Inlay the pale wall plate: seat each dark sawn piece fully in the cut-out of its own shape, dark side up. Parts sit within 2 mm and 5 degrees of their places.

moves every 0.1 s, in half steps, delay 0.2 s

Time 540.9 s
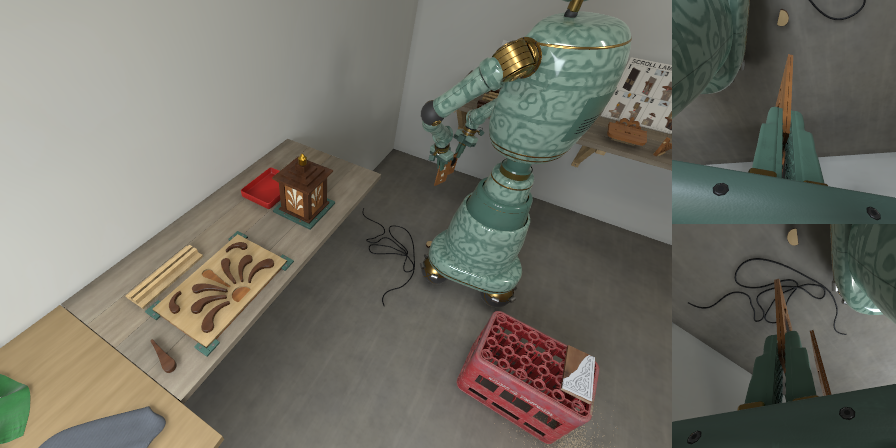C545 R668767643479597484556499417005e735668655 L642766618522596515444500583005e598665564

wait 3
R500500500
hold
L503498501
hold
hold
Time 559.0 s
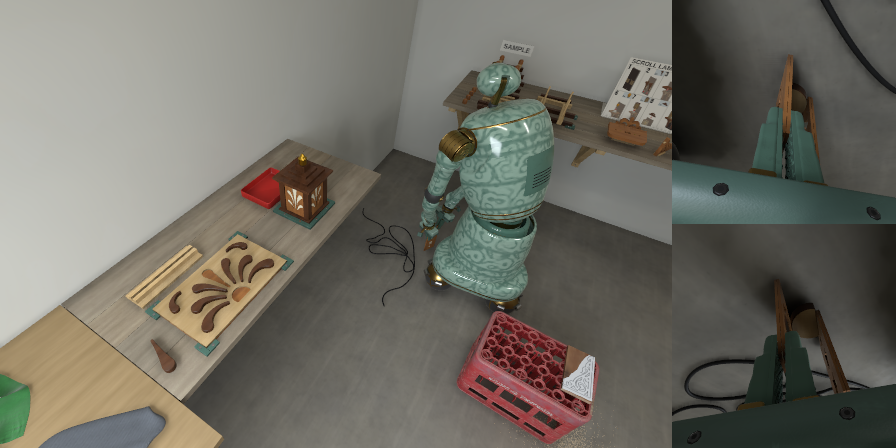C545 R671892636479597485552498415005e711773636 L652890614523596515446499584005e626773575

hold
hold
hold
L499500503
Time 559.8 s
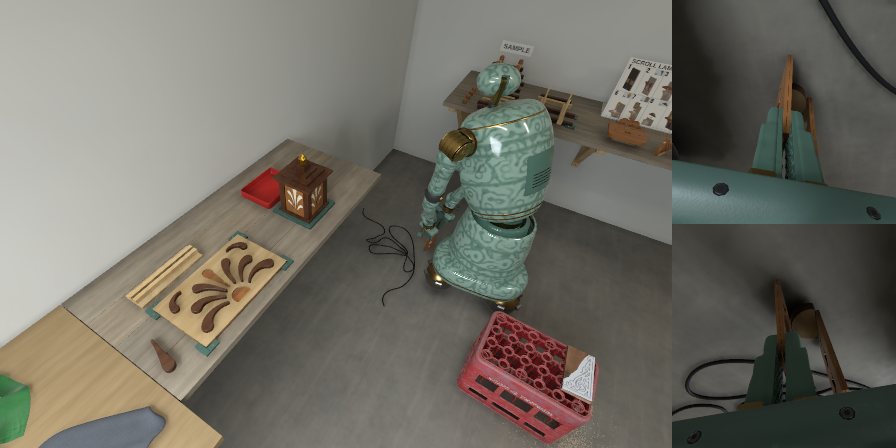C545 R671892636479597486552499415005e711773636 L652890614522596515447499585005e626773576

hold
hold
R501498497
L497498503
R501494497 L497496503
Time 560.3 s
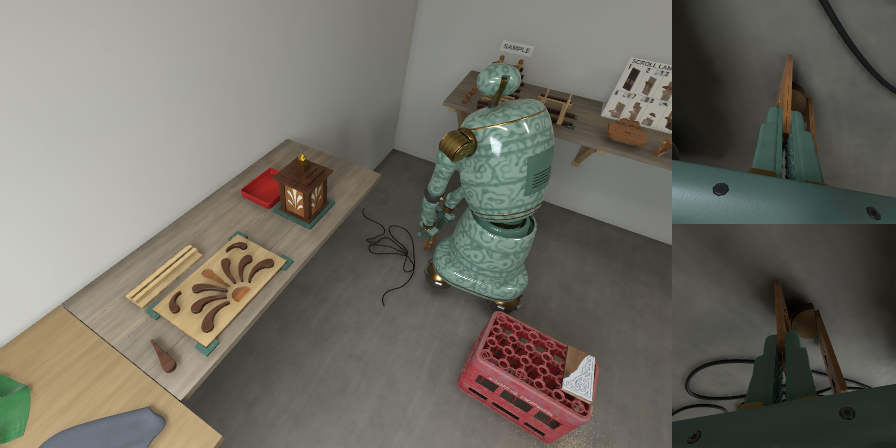C545 R671892636479597485552498414005e712773636 L652890614522596515447500585005e626773575

R503492497 L497494503
R502490495 L499494503
R502488495 L499492503
R501486497 L499488503
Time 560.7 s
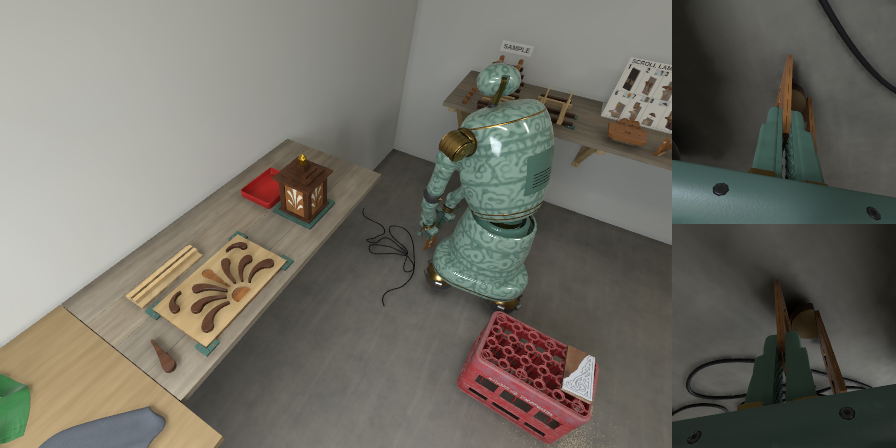C545 R671891636479597486552499414005e714773636 L652889615523596514447500585005e624773574

R501482497 L496484501
R501480497 L499480503
R501478496 L499478503
R501476496 L498478501
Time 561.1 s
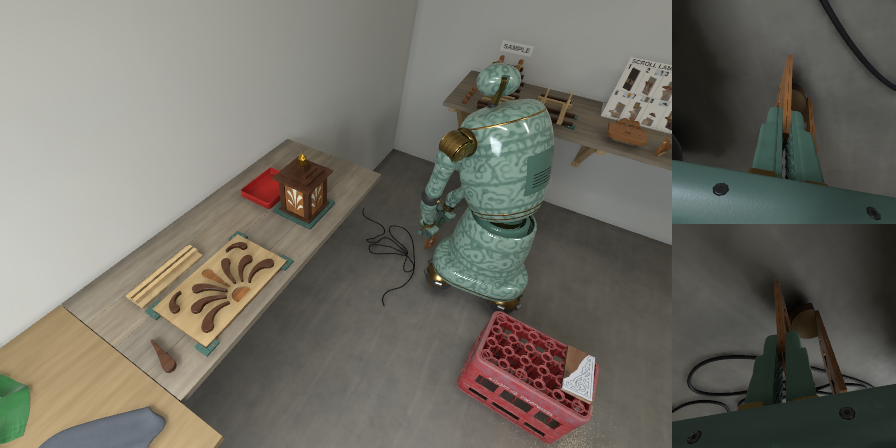C545 R671889636479597486552498414005e720774636 L652887615523596515447500585005e621774570

R502474495 L499476503
R501476497 L497476503
R501478497 L499478503
R501480496 L498482501
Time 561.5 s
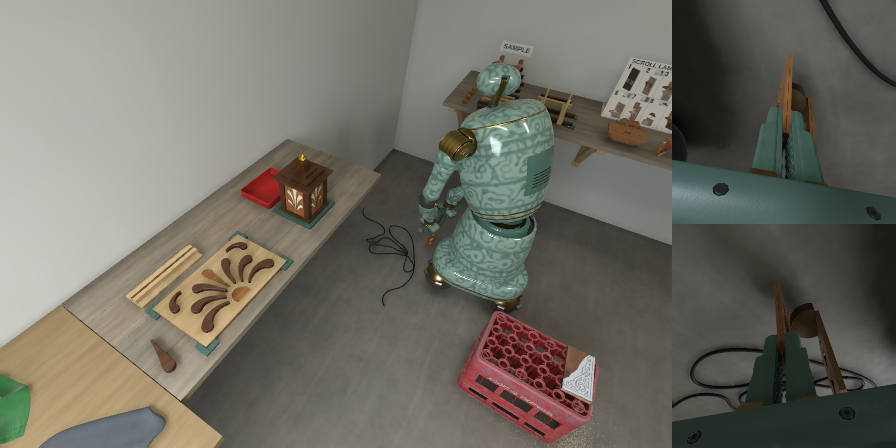C545 R671884636479597486552499414005e727774635 L652882614522596514447500585005e617774565

R501484496 L498486501
R501490497 L497490503
R501494497 L499494503
R501496496
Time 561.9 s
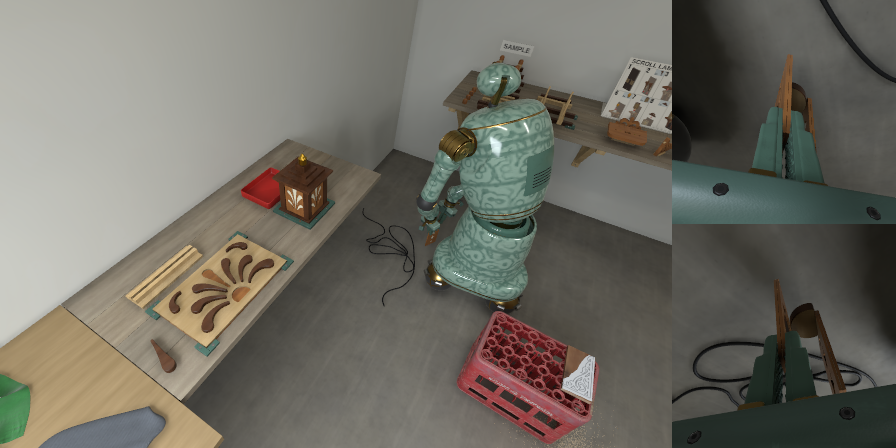C545 R671880636479597486552499414005e731774635 L652879614523596515447500585005e614774562

hold
hold
R499494498 L497494503
R498482501498498501500e499486503 L496484506e505486496
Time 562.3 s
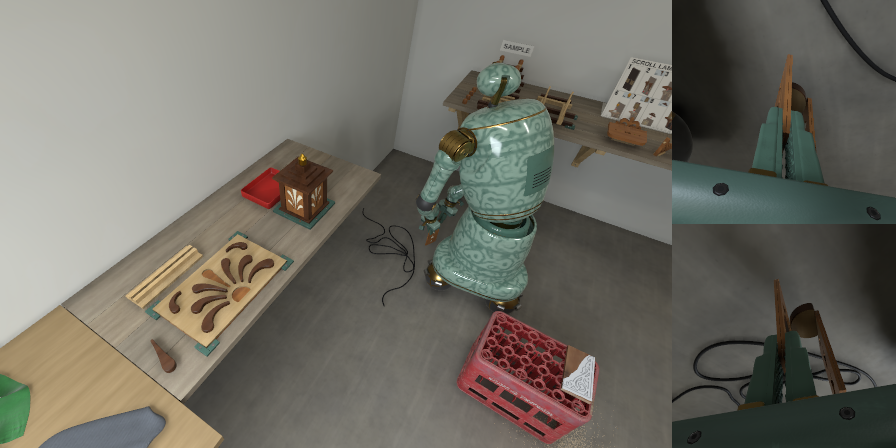C545 R671879636479597486552499414005e732774635 L652878614523596515447500585005e614774561

R496468501e496468501 L495470508505500502500e511470496
R498454501500498500500e497456497 L496454506e514458491
R499444498e505454496 L497446503e511456483
R501446497e505454496 L499448503e512456485
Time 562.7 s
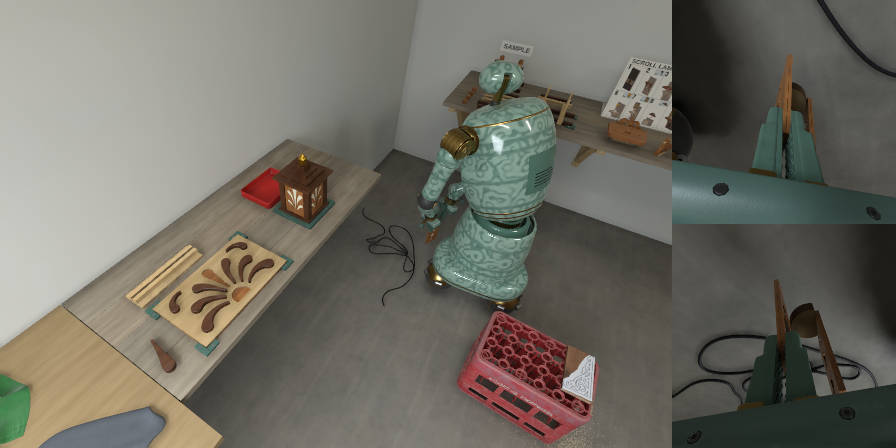C545 R671874637478597487552500415005e732771635 L651873615522596516447498585005e614771560

R501452496e501456496 L499452503e511456490
R501460496e494456496 L498460501e515458495
R501458496e496456495 L500458500e514458493
R501458496e495456493 L500458500e515458495
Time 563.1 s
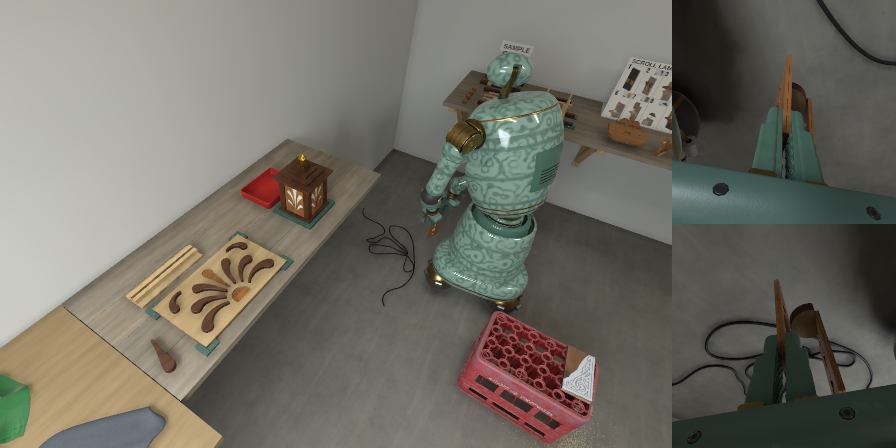C545 R671864637478597487552500415005e733762634 L651862616522596516447498585005e616761558

R502458495e493456494 L500458500e516456496
R502458495e493454494 L502460499e516456496
R502460493e491454493 L502460499e518456498
R504466492e484454491 L501466497500498500500e522456503
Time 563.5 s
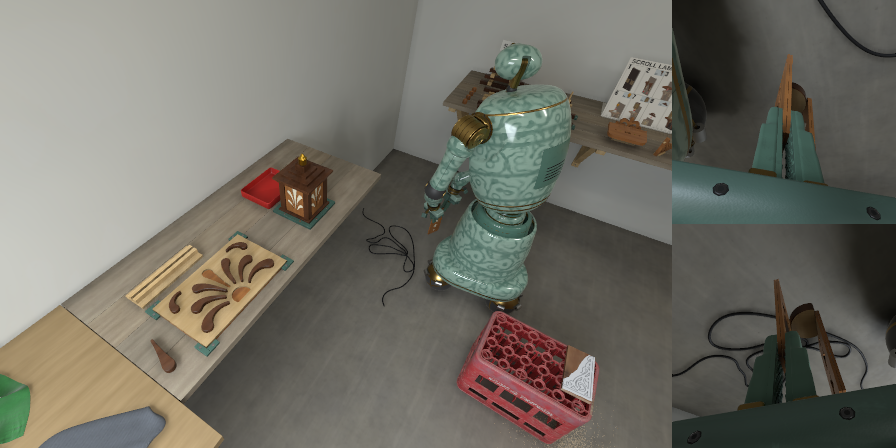C545 R671855637478597487552500415005e732752632 L651854615522596516447498585005e619752557

R504478492495498498500e478458491 L503478497e526460507
R504490492e481478494 L503492497e518480504
Le508496499
hold
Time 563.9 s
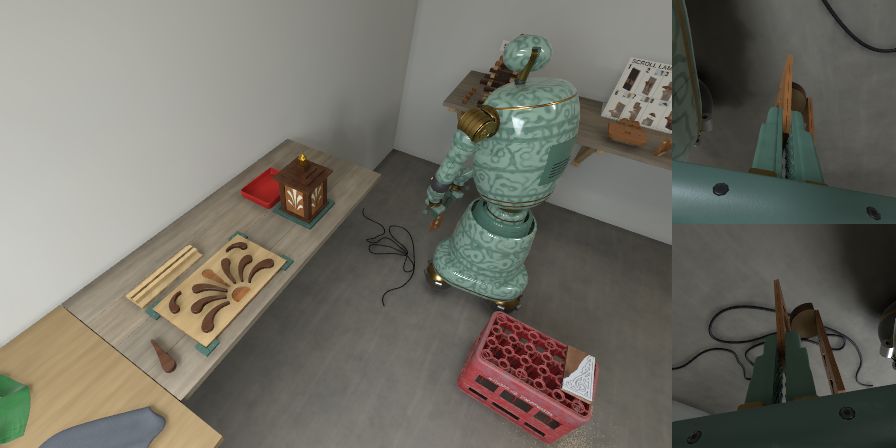C545 R671849636479597486552499415005e730743630 L652848615523596515447499585005e623743558

hold
hold
R499494498 L497496503
R499490498 L497490503
R501482497 L498482501
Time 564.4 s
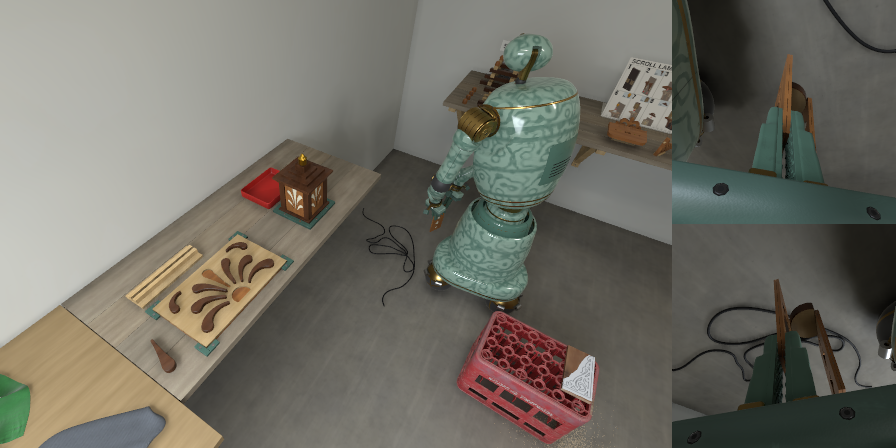C545 R671849635479597486552499415005e729742630 L652848614523596515447500585005e624742558

R501474497 L498476501
R502468499 L499468503
R502462499 L497462503
R502458499 L499458503
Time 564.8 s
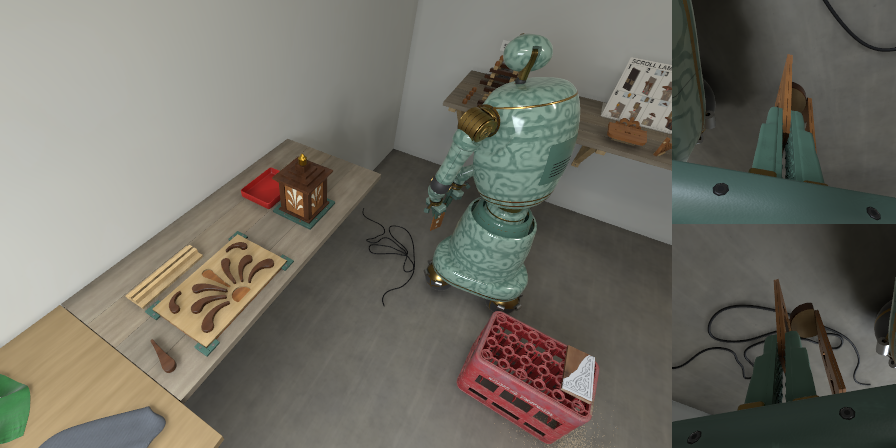C545 R671846635479597486552499415005e732742630 L652845614522596515447499585005e622743555

R501456497 L498456501
R499454498 L498454501
R501452497 L498452501
R499454498 L499452503
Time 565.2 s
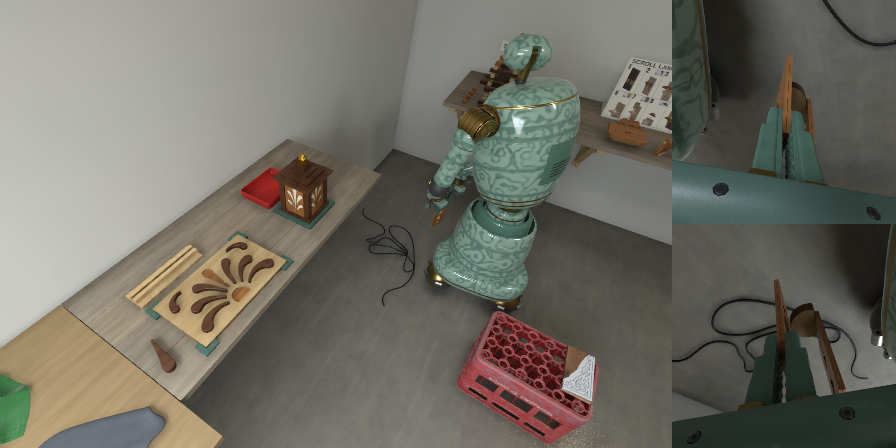C545 R671838636479597486552499415005e739742630 L652836614522596515447499585005e619742549

R499454498 L501454502
R499458498 L501458502
R501462497 L501460502
R501466497 L498466501
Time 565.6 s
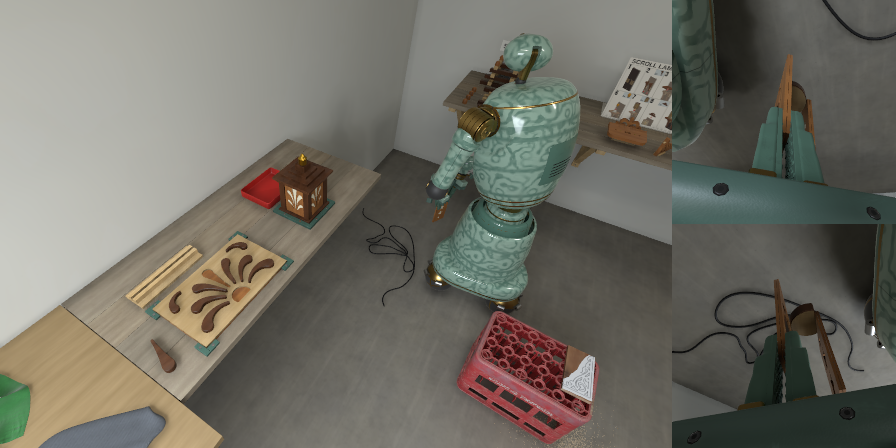C545 R671828636479597486553499415005e745742630 L652827614522596515447499584005e616742544

R499472498 L498472501
R499480498 L499478503
R502488499 L499486503
R501494497 L501492502
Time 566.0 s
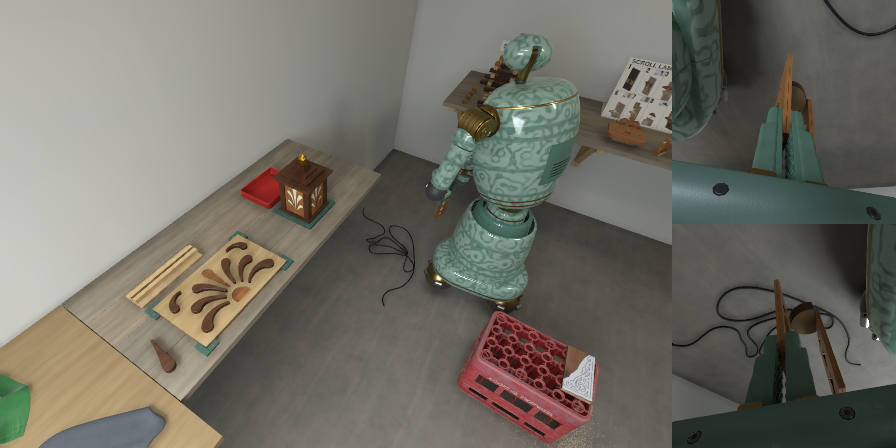C545 R671821636479597486553499415005e748741631 L652820614522596515446499584005e614741542

hold
R499498498
hold
hold
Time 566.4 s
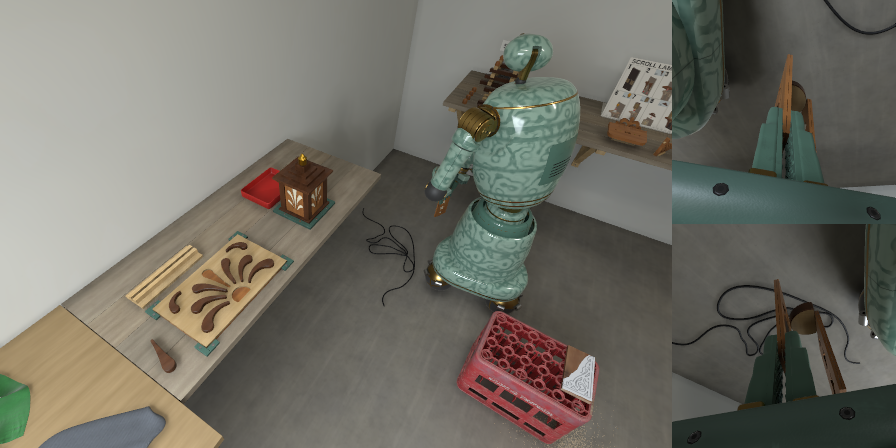C545 R671819636479597486553499415005e749741631 L652818614522596515446499584005e614741541

R501500497
R501508496e499508504 L500508500e499508498
R502524495e500520511 L500522500502500499500e497522499
R502538495e501534515 L502536499e497538499
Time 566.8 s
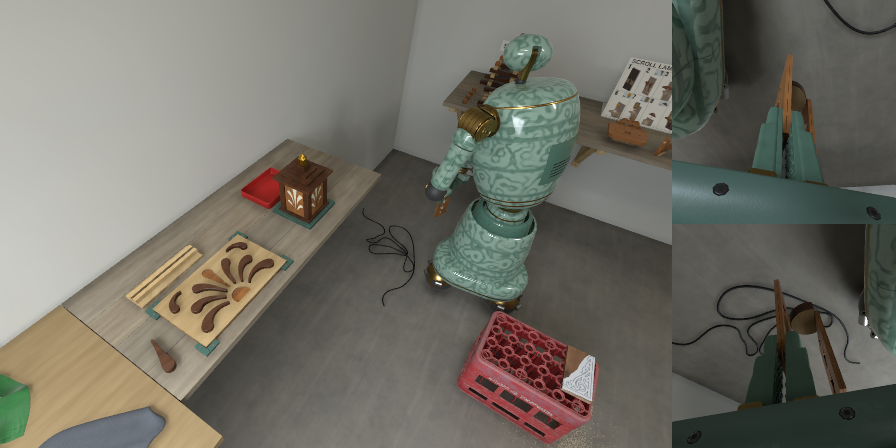C545 R671819636479597485553498415005e748741631 L652818614522596515446499584005e614741541

R501548497496500499500e499542515 L500548500500500500500e496544501
R501554497e495544515 L500554500e499546503
R501548497497498499500e497542514 L500548500e498544501
R501542497e500542513 L500540500e495542498
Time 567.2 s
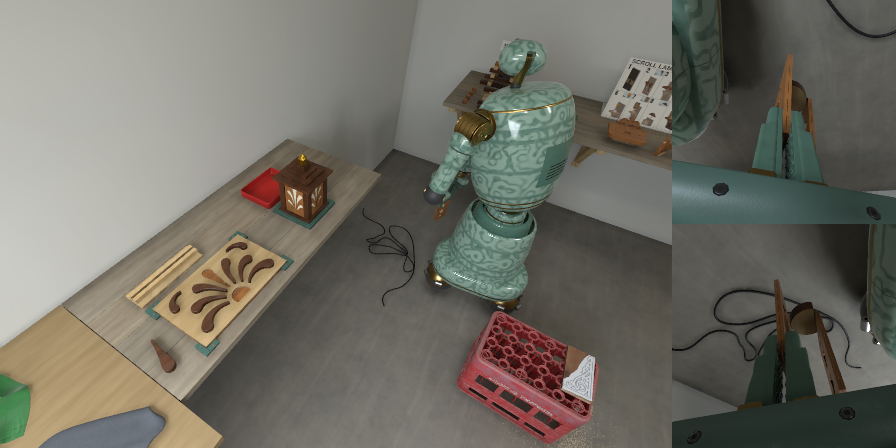C545 R672827635480597485552498415005e749747633 L652825613523596514447501585005e613748542

R499538498e502542512 L500538500e495542498
R499540498e500542513 L501540502e497542499
R500538500e502540512 L501538502e497542499
R500540500e502540510 L499540503e497542499
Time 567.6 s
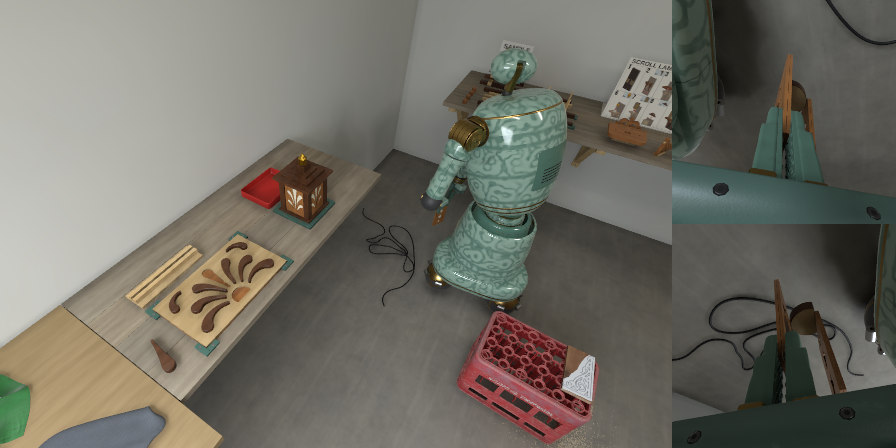C545 R672837635480597484553497415005e748756635 L652835613523596513447501585005e613757543

R500540500e502540510 L499540503e497542497
R500536500500500500500e502540512 L499536503e497542497
R498526501e505540513 L497526503e495540493
R497514503e504526511 L497514503505500502500e497526492
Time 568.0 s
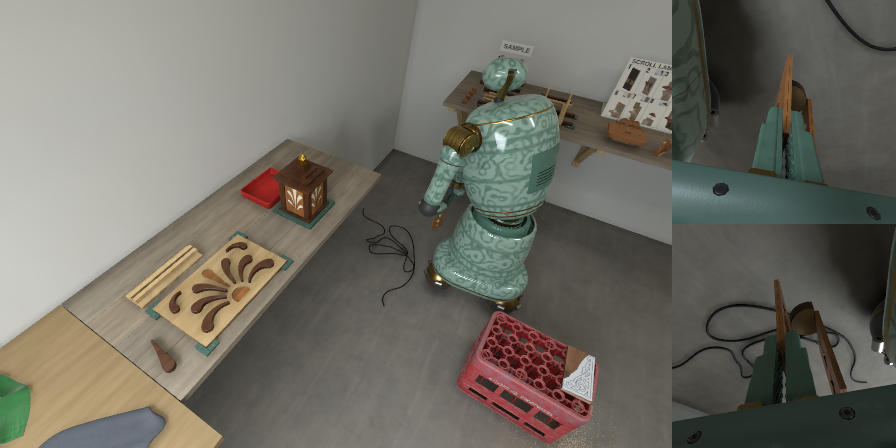C545 R672845635480597484553497415005e748765637 L652844613523596514447501585005e612766543

Re503508508 Le501510496
L499498503
hold
hold
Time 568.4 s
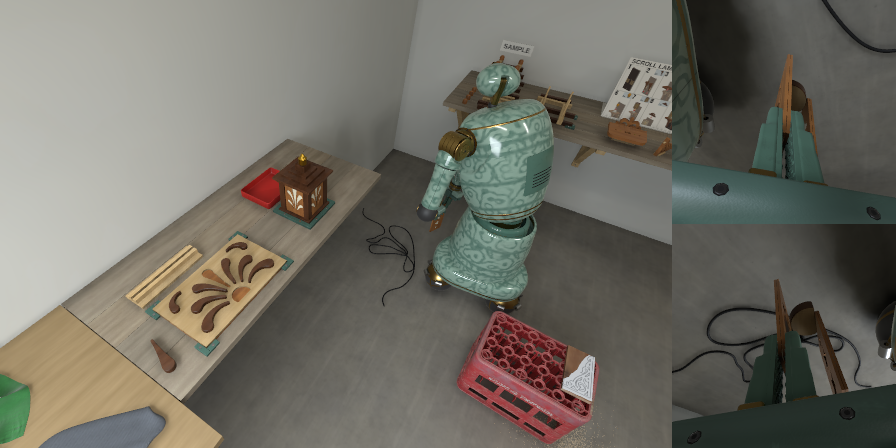C545 R671849636480597485553498415005e749771639 L652848614522596515447499585005e612772542

R501500497498498501500
hold
R501500497
R501502497 L501502502
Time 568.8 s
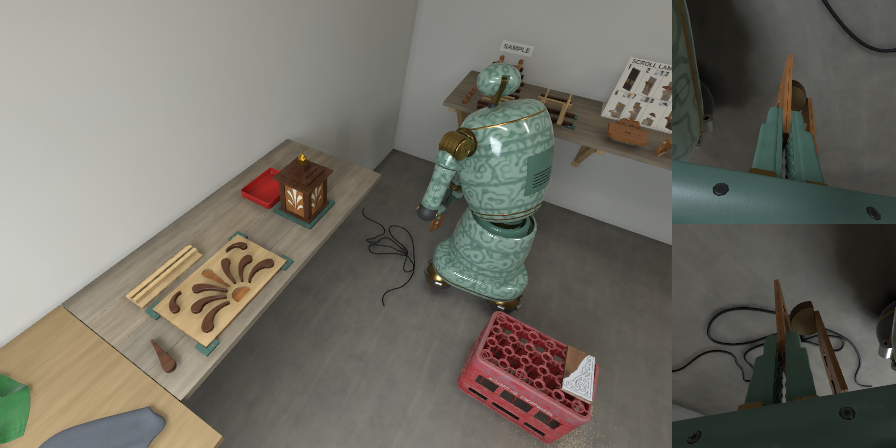C545 R671849636479597485553498415005e749770639 L652848614522596515447499585005e612772542

R503504497 L499506503
R503508497 L499508503
R500510500 L499512498
R499514498 L501514497
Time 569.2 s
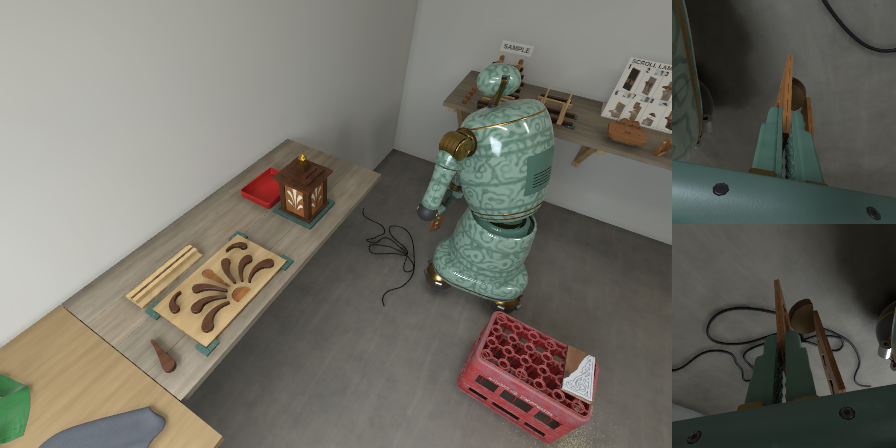C545 R671849635479597484553498415005e749770639 L652848615522596515447499585005e612772542

R499518498 L502516499
R500522500 L500520500
R501522502 L500522500
R503522501 L500524500
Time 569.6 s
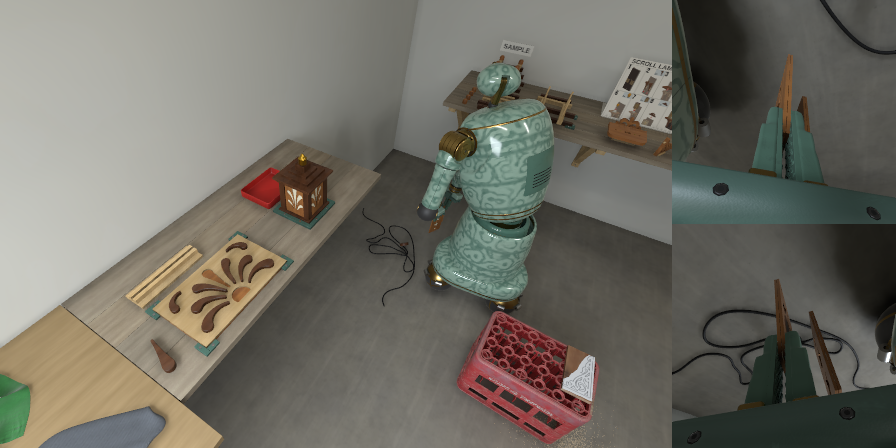C545 R671853635480597484553497415005e748771639 L652851614522596516447498585005e612772543

R500522500 L500524500
R500524500 L500524500
R500524500 L500524500
R500522500 L500522500
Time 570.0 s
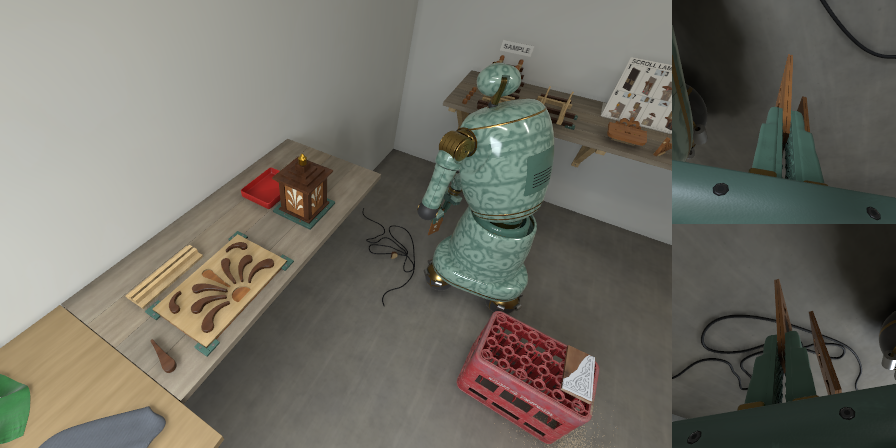C545 R672858635480597484553497415005e746771639 L652857615522596516447498585005e613772545

R500522500 L499522498
R500524500 L499524498
R499524498 L500524500
R502524499502502499500 L501524502
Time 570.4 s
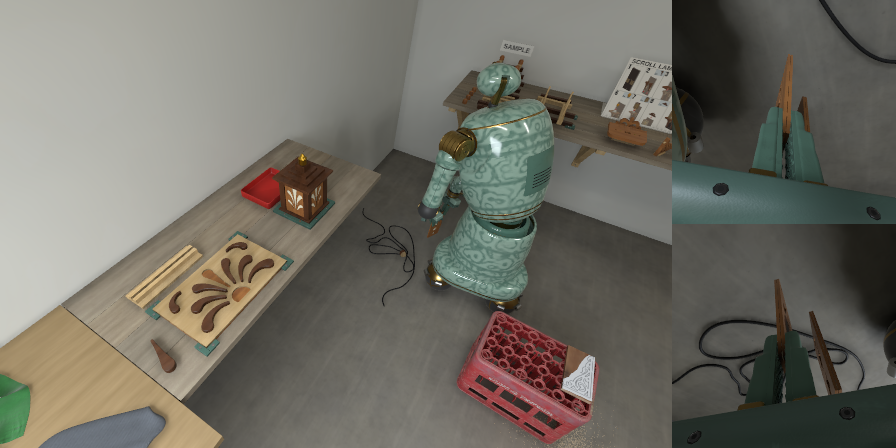C545 R671863635480597484553497415005e743772639 L652862615522596516447498585005e614773548

R504524499 L500524500500502500500
R504522499500504500500 L500524500
R504522499501506502500 L501522502500504500500
R506524498501506502500 L503522503500506500500
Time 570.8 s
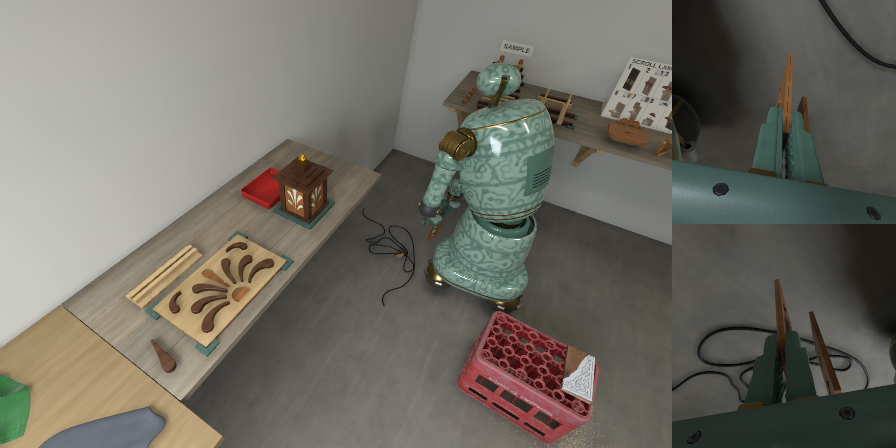C545 R672868635480597485552498415005e740773638 L652867615522596516447498585005e615774551

R508524497500508500500 L503524501500508500500
R508524497500508500500 L503524501500508500500
R509524497500508500500 L501522504500508500500
R509524497500508500500 L501522504500510500500
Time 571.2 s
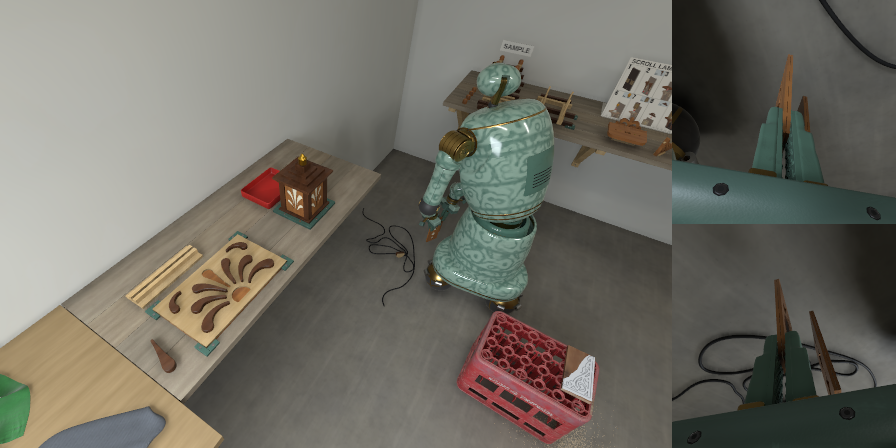C545 R673874635479597486548498412005e738773637 L652872615523596514451498587005e616774555

R509522497500510500500 L501524504500510500500
R508522497500508500500 L501524504500508500500
R508524497500508500500 L503524503500506500500
R506524498500506500500 L501522502500506500500
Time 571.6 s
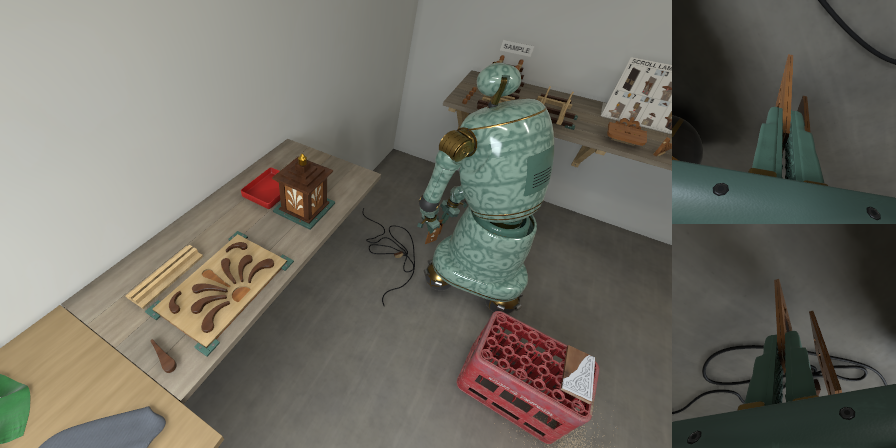C545 R675879634478597487542498409005e736774635 L652878616523596513457498590005e618774561

R506520498500506500500 L501520502500506500500
R504518499 L501518502
R502514499500502500500 L501514502500502500500
R499512498 L500510500
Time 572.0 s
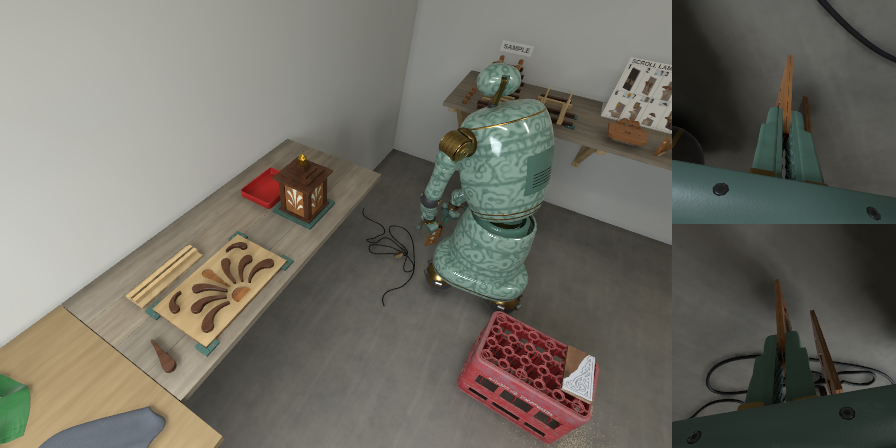C545 R676884634477597488538498407005e732774634 L653883617524596512461498592005e621774567

R500508500 L498508501
R500504500 L500504500
R500502500 L500502500
hold
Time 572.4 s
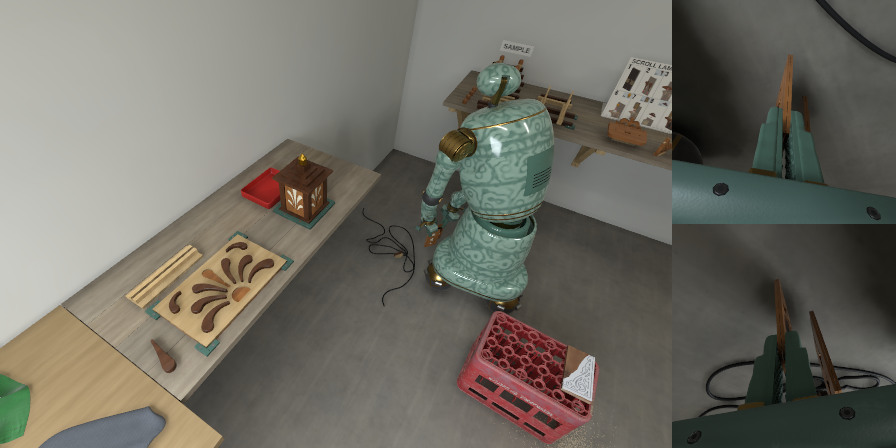C545 R676887633477597489537498407005e729774634 L653886617524596512462498592005e623774571

hold
hold
R497496497500504500500 L497496497500504500500
R493492494500508500500 L492492496500506500500
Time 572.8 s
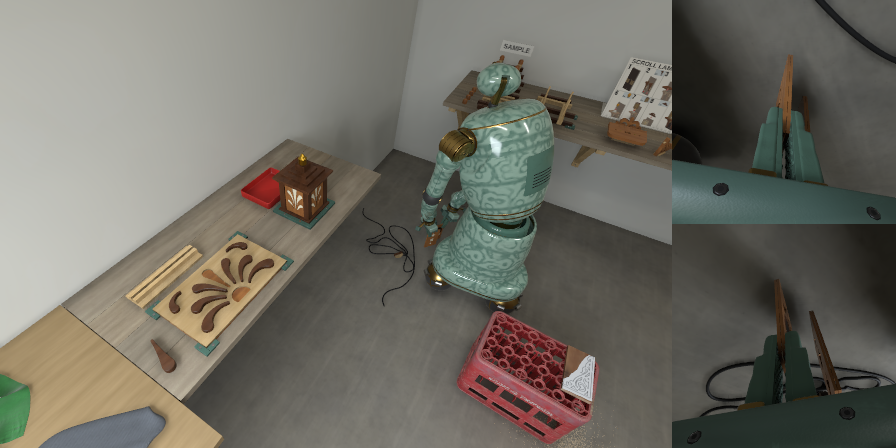C545 R676887633477597489537498407005e728774634 L653886617524596512462498593005e623774572

R487486488499512498500 L487486494501512502500
R482482485499514498500 L481482494501516502500
R477478483499518498500 L476478492501520502500
R475476479501522497500 L473474491501522502500
